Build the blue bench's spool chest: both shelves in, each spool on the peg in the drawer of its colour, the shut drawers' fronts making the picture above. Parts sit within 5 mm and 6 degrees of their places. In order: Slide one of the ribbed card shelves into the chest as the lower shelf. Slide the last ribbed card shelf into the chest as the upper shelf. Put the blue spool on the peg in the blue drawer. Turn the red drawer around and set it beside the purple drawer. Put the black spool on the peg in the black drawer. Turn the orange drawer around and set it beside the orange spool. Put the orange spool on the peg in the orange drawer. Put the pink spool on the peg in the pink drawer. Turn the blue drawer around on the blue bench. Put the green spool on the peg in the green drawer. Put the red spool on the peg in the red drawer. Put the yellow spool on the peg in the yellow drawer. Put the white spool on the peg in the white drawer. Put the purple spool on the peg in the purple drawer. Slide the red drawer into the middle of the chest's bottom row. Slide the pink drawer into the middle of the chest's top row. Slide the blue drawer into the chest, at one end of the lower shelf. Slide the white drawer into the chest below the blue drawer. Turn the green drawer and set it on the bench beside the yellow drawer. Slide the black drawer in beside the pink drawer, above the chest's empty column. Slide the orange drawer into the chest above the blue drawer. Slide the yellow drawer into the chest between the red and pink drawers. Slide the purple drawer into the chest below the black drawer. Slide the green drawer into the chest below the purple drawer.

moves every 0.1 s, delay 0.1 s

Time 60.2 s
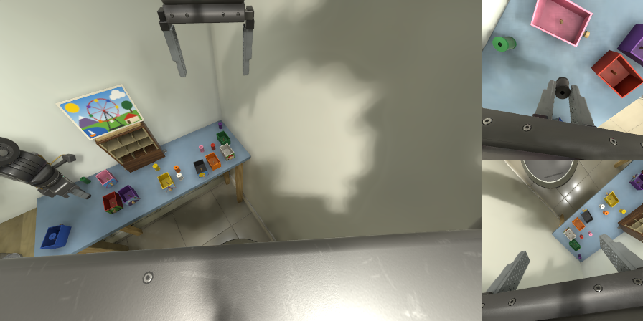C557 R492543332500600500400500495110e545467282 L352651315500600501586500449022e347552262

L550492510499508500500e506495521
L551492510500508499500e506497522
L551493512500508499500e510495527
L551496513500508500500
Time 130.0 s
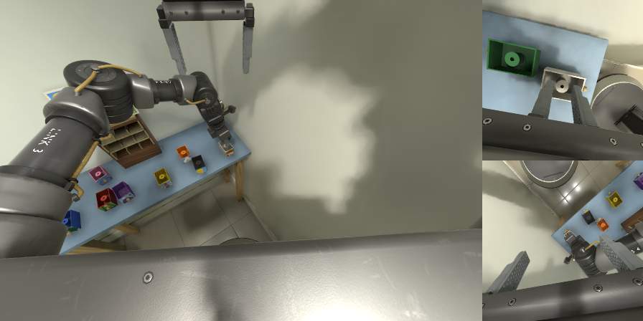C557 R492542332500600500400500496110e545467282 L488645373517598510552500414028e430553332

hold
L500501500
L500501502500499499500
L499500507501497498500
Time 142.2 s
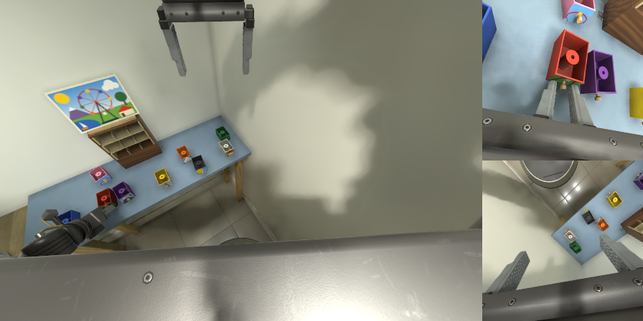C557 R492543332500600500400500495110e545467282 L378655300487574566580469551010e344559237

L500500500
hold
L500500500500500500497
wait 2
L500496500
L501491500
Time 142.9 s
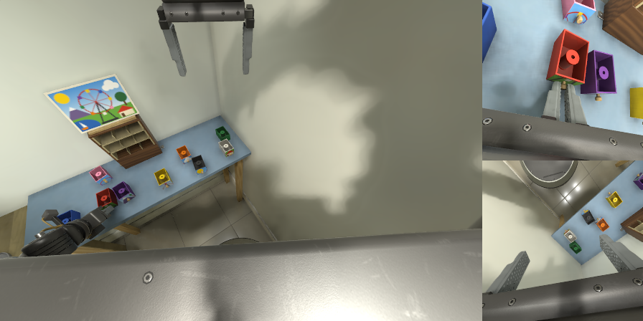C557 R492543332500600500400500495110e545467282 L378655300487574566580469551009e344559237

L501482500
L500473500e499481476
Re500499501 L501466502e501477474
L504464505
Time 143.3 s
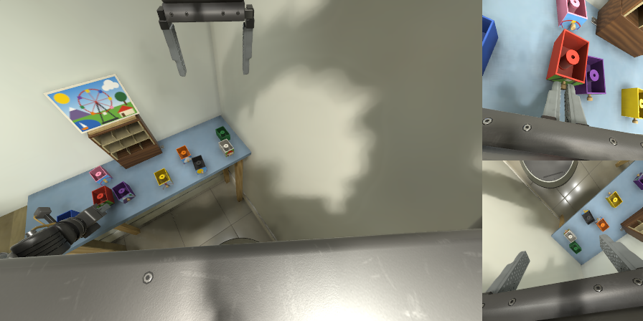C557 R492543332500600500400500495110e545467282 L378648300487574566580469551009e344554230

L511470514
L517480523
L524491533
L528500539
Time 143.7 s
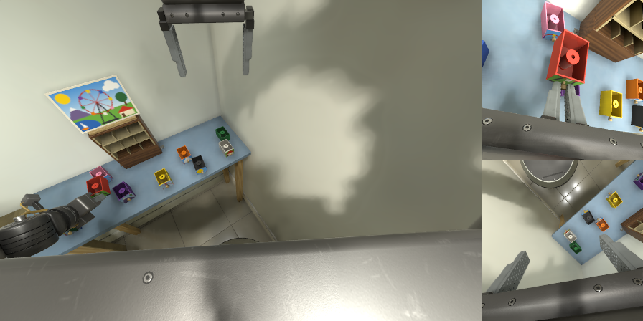C557 R492543332500600500400500495110e545467283 L384635307487574566580469551009e344552231

L531504542
L531505542
L529504541
L524503538
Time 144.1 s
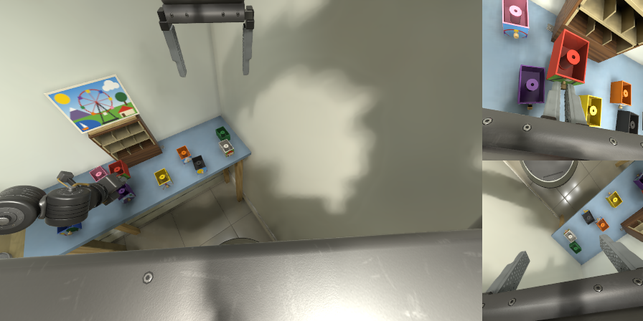C557 R492543332500600500400500495110e546467282 L397637325487573567580468550009e347562258

L516502533
L508502526
L502502516
L498501508
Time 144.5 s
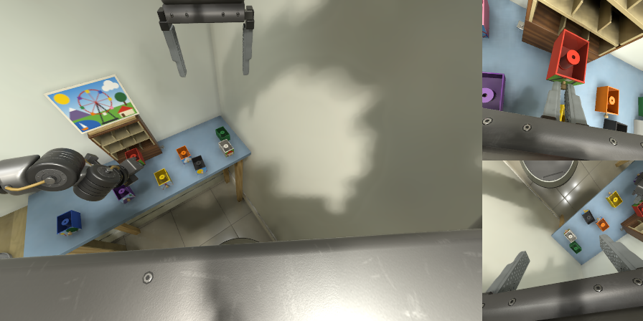C557 R492543332500600500400500495110e545467282 L404637339487574566580468550009e352563274

hold
hold
hold
hold
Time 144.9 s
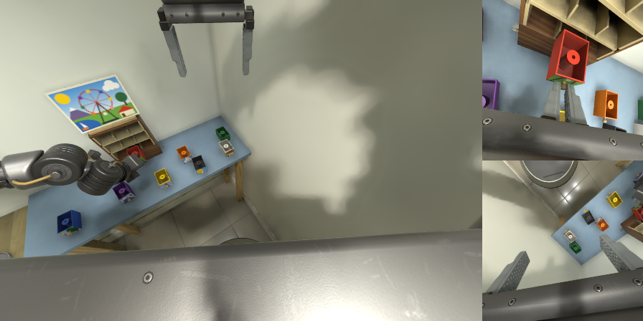C557 R492543332500600500400500495110e545467282 L403638340487574566580469551009e352563275

hold
hold
L501500499
hold
hold
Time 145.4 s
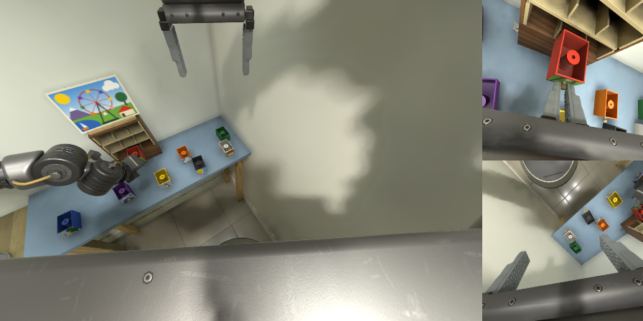C557 R492543332500600500400500495110e546467282 L403638340487574566580469551009e352563275

hold
L499499501500500501500
L498499502500501502500
L498499504
L498499505
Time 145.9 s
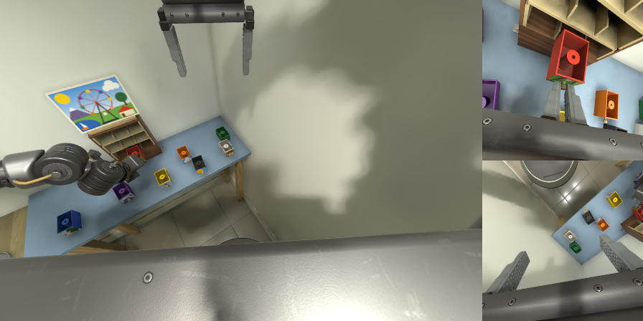C557 R492543332500600500400500495110e545467282 L403638340486574566581470550009e352563275

L497499505
L497500505
L498500503
L499500501
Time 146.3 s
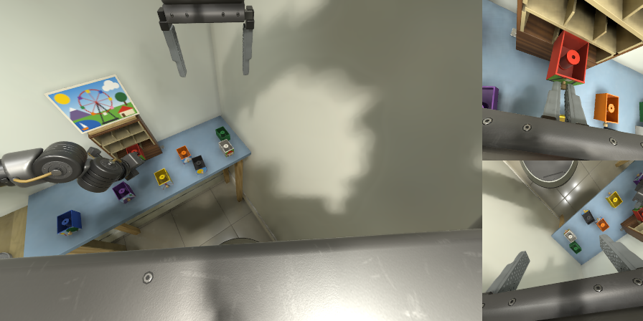C557 R492543332500600500400500495110e545467282 L401638342486574566581470550009e352563275

hold
hold
L498499503
L496499506
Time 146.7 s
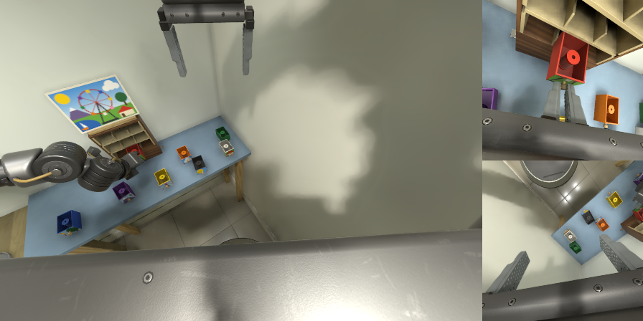C557 R492543332500600500400500495110e545467282 L401638343486574566581470550009e352563274

L493500510
L491500514
L490499516501500499500
L490499516
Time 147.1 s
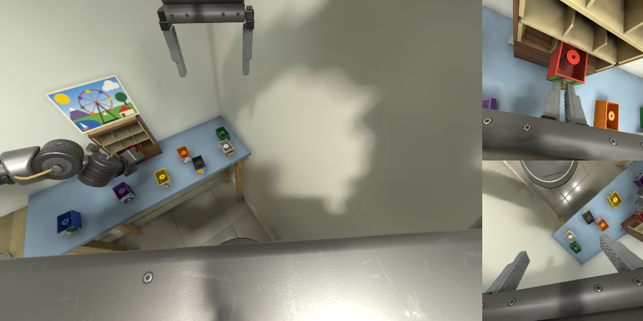C557 R492543332500600500400500495110e545467282 L398638347486574566581470550009e352563274

L491500515
L492499514
L493499512
L495499508
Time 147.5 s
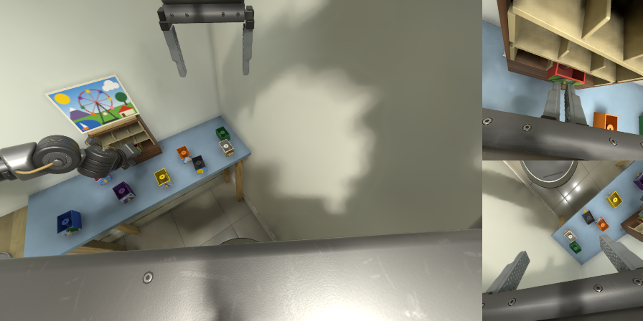C557 R492543332500600500400500495110e545467282 L394638354487573567581469550009e352563273

L497500504
L498500502
hold
hold
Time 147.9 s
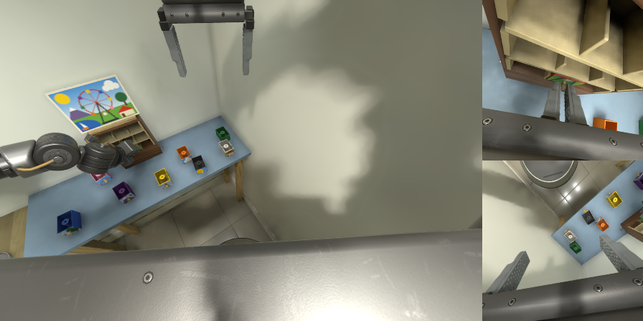C557 R492543332500600500400500495110e545467283 L393638356487573567581469550009e352563274

L500500501
hold
L500500501500500500512
hold
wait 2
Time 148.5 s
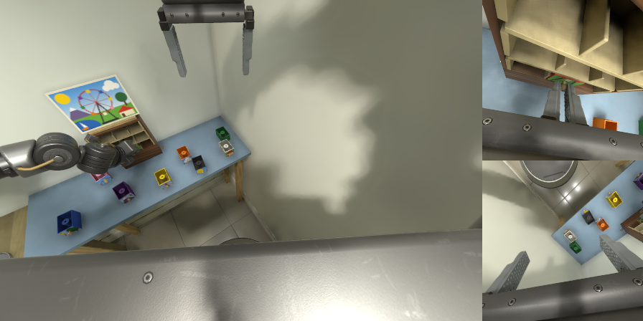C557 R492543332500600500400500495110e545467283 L393637356487573567581469550013e352563274

L500500500
hold
hold
L502500496
L504500491500499501500e499498501
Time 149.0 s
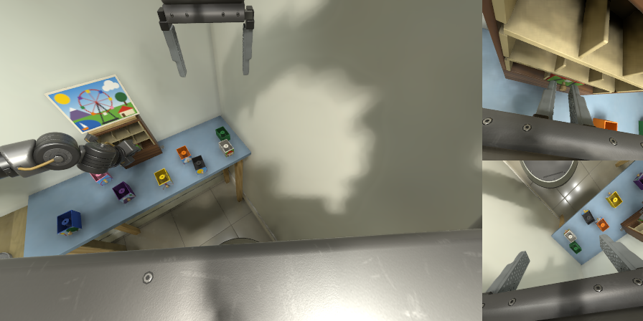C557 R492543332500600500400500495110e545467282 L393638356487573567581469550021e352563274

L502501482499498502500e499497499
L497503474498496503500e499497497
L486506467496493506500
L475509463493490508500
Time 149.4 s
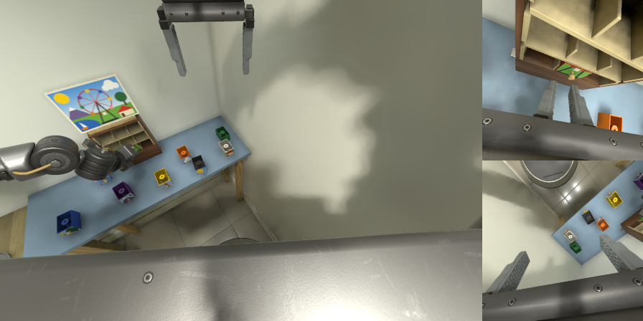C557 R492543332500600500400500495110e545467282 L393638349483574565580472553021e351562273

L464511463492488509500
L457512466491488509503
L457512471491489508500
L462510475492490507500
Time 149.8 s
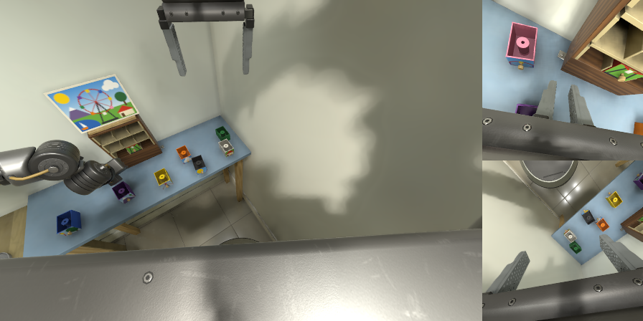C557 R492543332500600500400500495110e545467282 L379642334465577553573488567022e351561272

L472507481494492506500
L483504489496495504500
L493502496
hold
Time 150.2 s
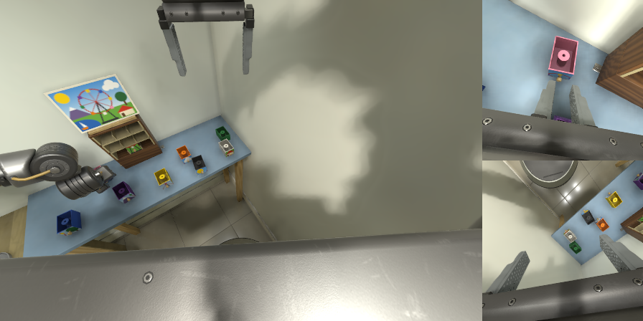C557 R492543332500600500400500495110e546467282 L367645326453578542566499575024e351561272

L499500500
hold
hold
hold
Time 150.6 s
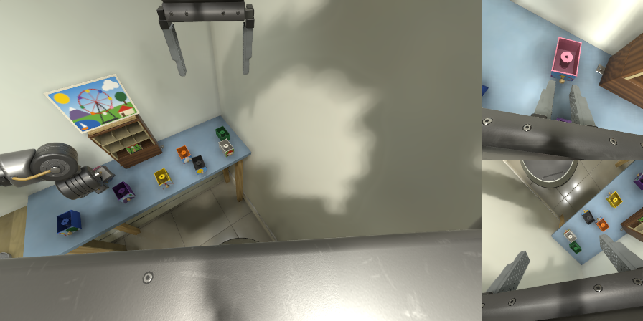C557 R492543332500600500400500495110e545467282 L366646326452578541566500575024e351561271

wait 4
L499503502
L498506503
L496511504500499500500
L494515504
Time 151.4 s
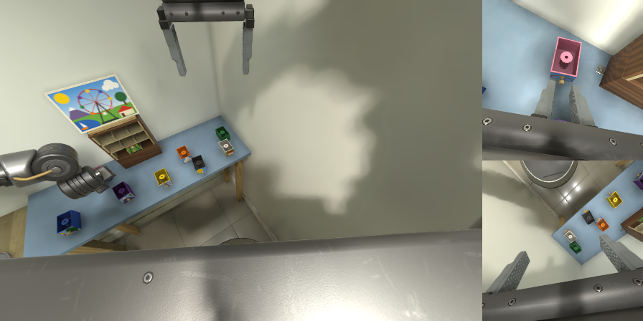C557 R492543332500600500400500495110e545467282 L365648327452578541566500576024e351562271

L494515505
L495513504
L497509503
L498506501500500500483e500499501
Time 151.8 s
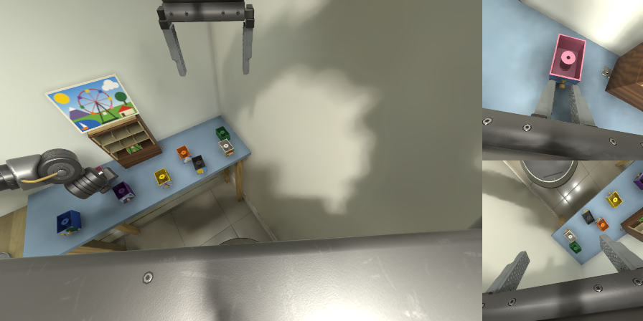C557 R492543332500600500400500495110e546467282 L363654329452578541565500576024e351565270

L499503501
L500502501
hold
hold
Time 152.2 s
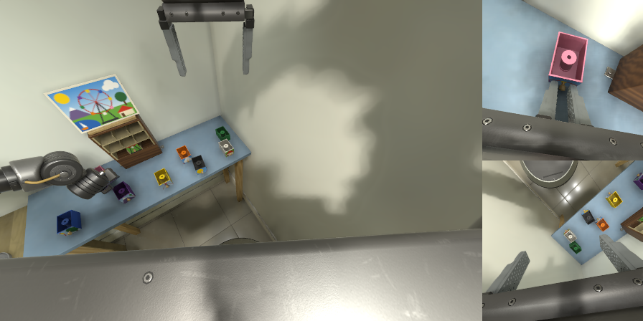C557 R492543332500600500400500495110e545467282 L362655329452578541565500576010e351564271

hold
hold
L500500499500500500497
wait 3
L500496500
L502492500
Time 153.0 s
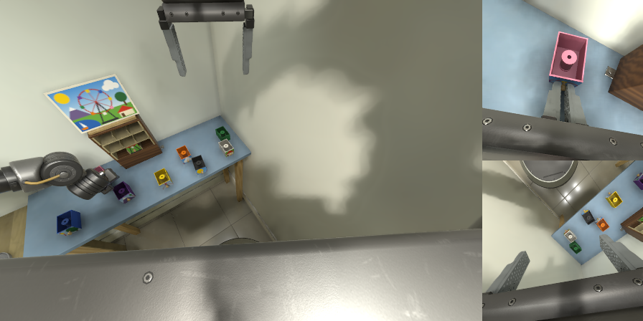C557 R492543332500600500400500495110e545467282 L362655329452578541565500576008e351564271

L508485499500501500500
L515478498500502500500
L525474496500504500500
L533473494500506500500e510486530
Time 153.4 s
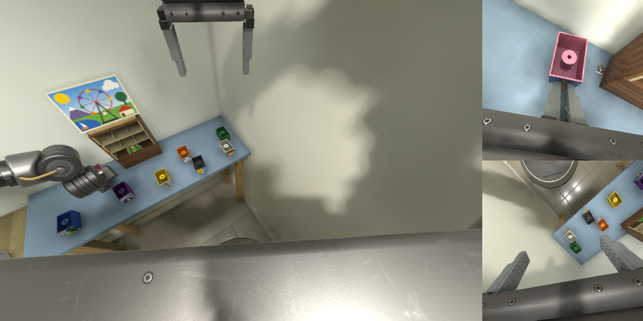C557 R492543332500600500400500495110e546467282 L367648328453578542567500574008e351563272

L534476494500506500500e519470546
L531478495500505500500e528457556
L529479496500505501500e540454560
L532475498500505501500e552451562
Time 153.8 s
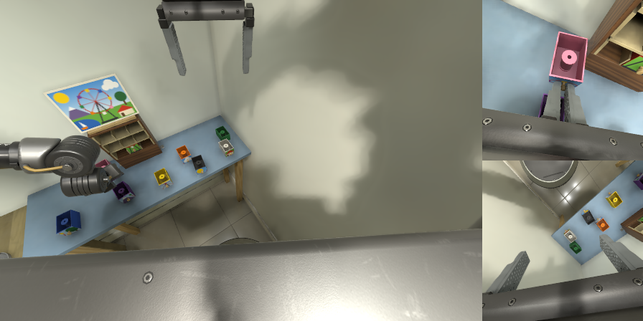C557 R492542332500600500400500495110e545467282 L381638325458578546573499568008e359551289

L534471503500506501500e560450557
L533468510499507501500e554451539
L532466517499507501500e541452521
L528468522500506500500e525458505
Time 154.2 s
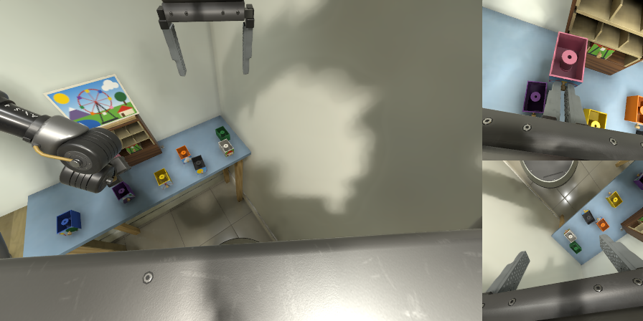C557 R492543332500600500400500495110e545467282 L395625327462578550580500561008e381531310

L523472523500506500500e511467496
L514478522500505500500e498478490
L507486518500504500500
L502493512
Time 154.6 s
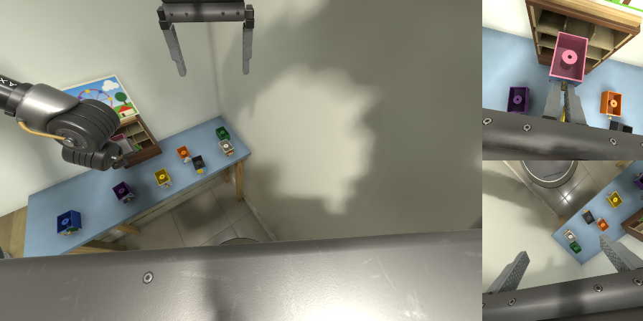C557 R492543332500600500400500495110e545467282 L403615337466577553584500554008e387517310

L498497508
hold
hold
hold
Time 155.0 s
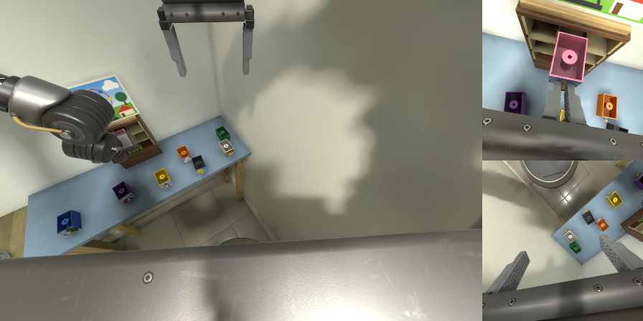C557 R492543332500600500400500495110e545467282 L403614340466577554585500553008e384516307

L500500501
L498500502500501501500
L497500504
L497500504
L497500505
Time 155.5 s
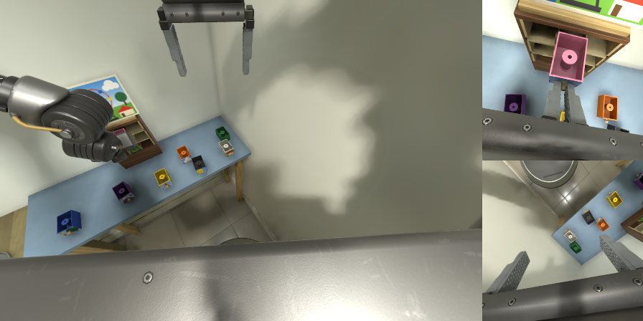C557 R492543332500600500400500495110e546467282 L402614341466577554585501552008e383517306

L497500505
L498499503
hold
hold
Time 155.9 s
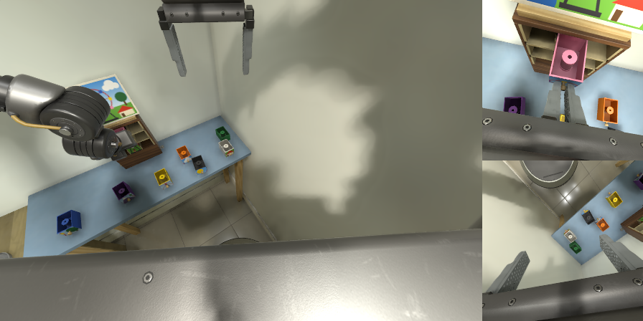C557 R492543332500600500400500495110e545467282 L401614343466577554585501552008e381517305

L500500501
L499500503
L497500506
L494500510
L491499513
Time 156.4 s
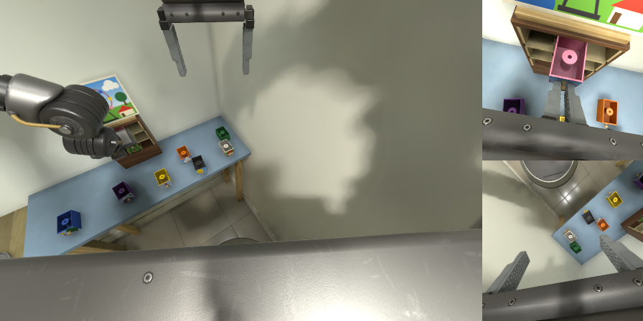C557 R492543332500600500400500495110e545467282 L400614344466577554585501552008e380518304

L490499515
L490499516500499500500
L491499515e489512494
L491499514e490513494
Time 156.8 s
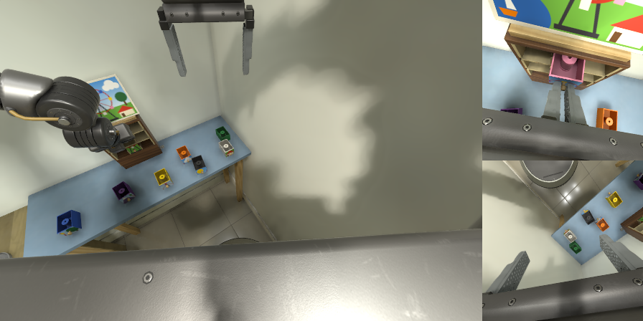C557 R492543332500600500400500495110e546467282 L396614350466577553585501553008e375520301

L492500512
L494500509501500500500
L497499505
L499499502
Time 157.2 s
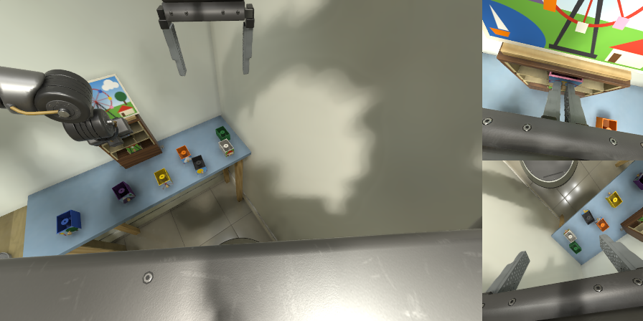C557 R492543332500600500400500495110e546467282 L393613356466577554585501553008e372524299

L500499501
hold
hold
L500500500500500500515
hold
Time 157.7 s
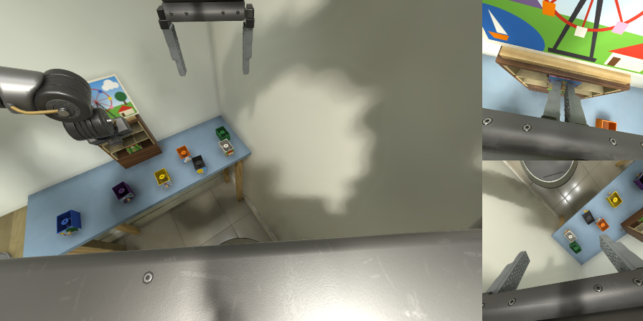C557 R492543332500600500400500495110e545467282 L393613356466577554585501553008e371524299

hold
hold
hold
hold
L502500497
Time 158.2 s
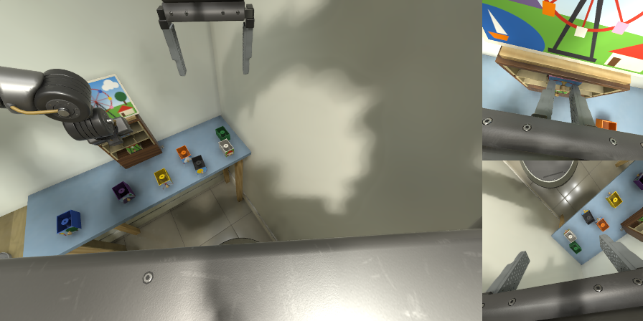C557 R492543332500600500400500495110e545467282 L393613356466577554585501553023e371524299

L504500492
L503502483
L500506474501500499500
L493511466502500497500
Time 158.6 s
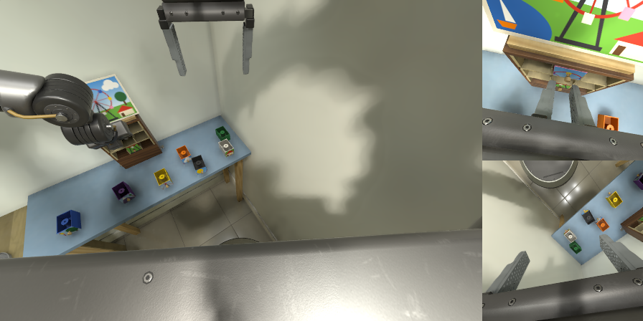C557 R492543332500600500400500495110e545467282 L394614351466577554585500553023e371524299

L485514460502500496500
L480517456502500496500e460531453
L478519456502500496500e456542436
L477519456503500495500e455551416
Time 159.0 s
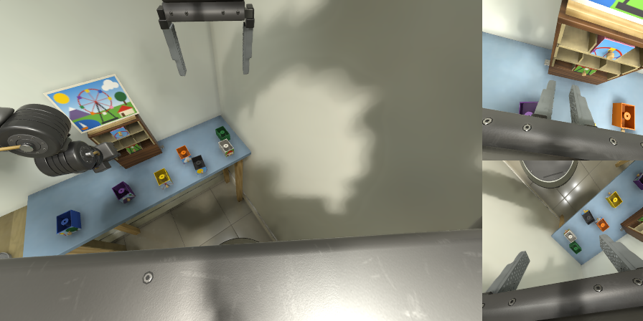C557 R492543332500600500400500495110e545467282 L387620334470577556585494553023e359532286

L477519455503500495500e464549397
L476518455503500496500
L476517456503500496500
L477516456503500495500e509520389
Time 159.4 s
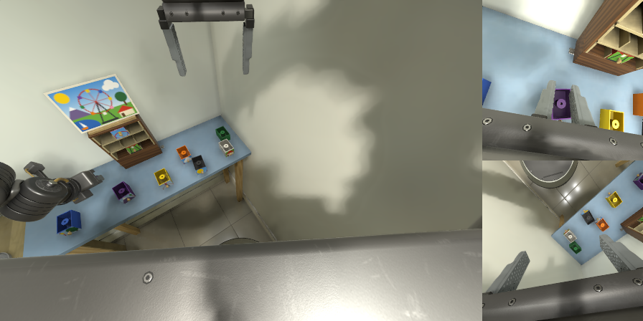C557 R492543332500600500400500495110e546467282 L375630312476577559584485553023e344555233

L477516456503501495497
L476517456504501496500
L477518457504501496500
L476518456503500495500e538514434
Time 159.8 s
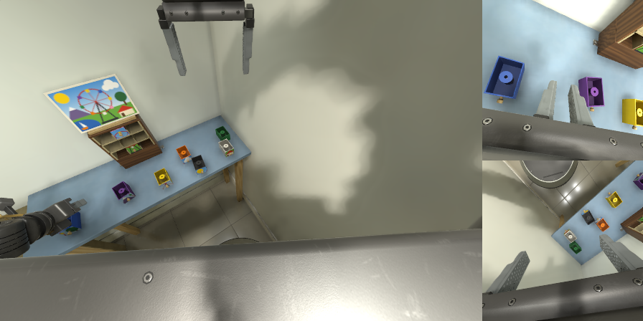C557 R492543332500600500400500495110e545467282 L365637293481575563583478552020e355561194

L477517457503500495500e536508447
L479517460503500496500e531503459
L482514466502500497500e523500473
L488510476501500498500
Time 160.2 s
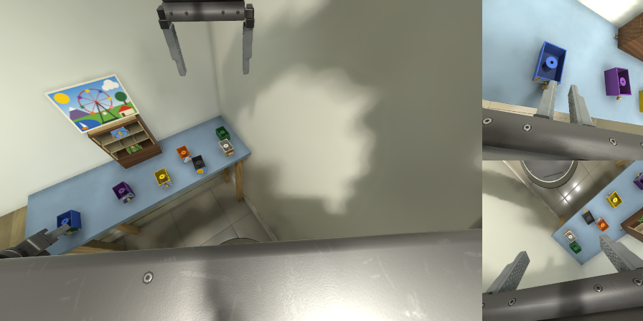C557 R492543332500600500400500495110e545467283 L355644277486574566581470551020e368563175

L493506485
L496503493500500499500
hold
L500500500500500500500
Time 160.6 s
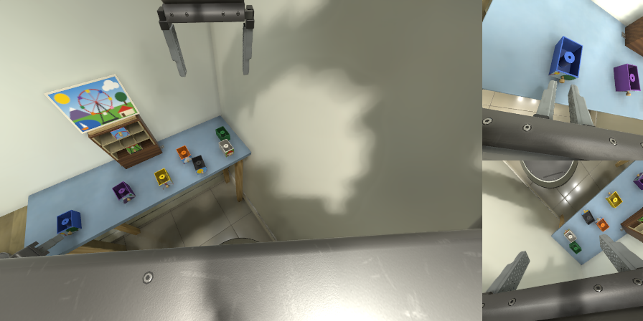C557 R492543332500600500400500495110e545467282 L353646272487574566581469550020e370563173

hold
L500500501
L500503503
L500506505
L500511507
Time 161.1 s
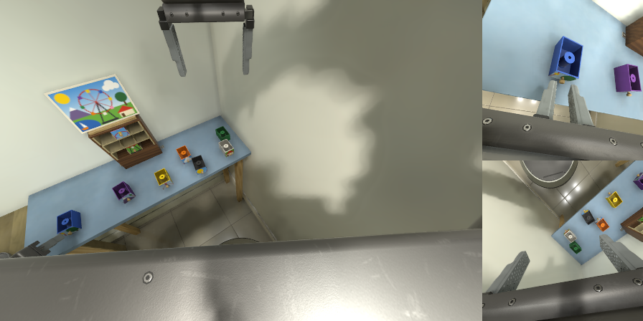C557 R492543332500600500400500495110e545467283 L353647273487574566581469550020e370563173

L500514509
L501514510
L501513508
L500509506
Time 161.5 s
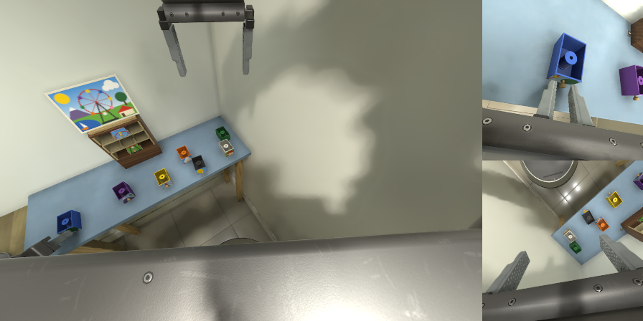C557 R492543332500600500400500495110e546467282 L354654278487574566581469550020e367569177

L500506504500500500487
hold
L500501501
hold
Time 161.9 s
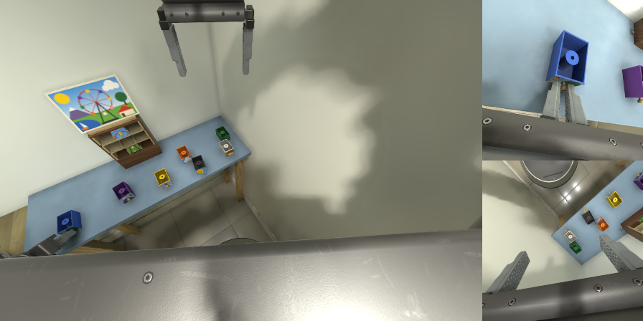C557 R492543332500600500400500495110e545467282 L353655279487574566581469550009e367571179

hold
L501500500500500500497
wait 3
L501496500
L502491502
L507486508e497495501
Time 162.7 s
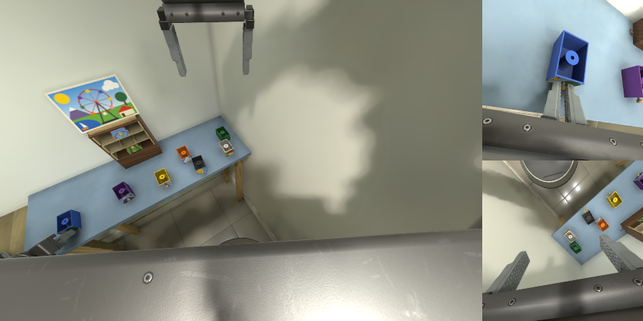C557 R492543332500600500400500495110e546467282 L354654279487574566581469550009e366570179

L514482515e494496506
L523481524e489499514
L531483532e483502524
L535484538e478505535
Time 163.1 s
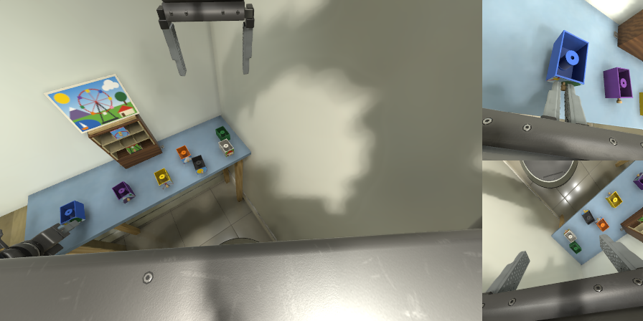C557 R492543332500600500400500495110e545467282 L361647287487574566581469550009e364569182

L535485537
L528489529
L521492521
L516492517e478475543
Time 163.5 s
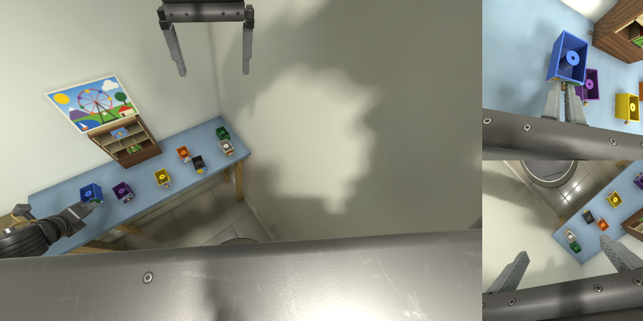C557 R492543332500600500400500495110e545467282 L375641300487574566581469550009e354570198

L516493516e476464554
L523493522e479470565
L530489532e485481575
L535487537e492487583
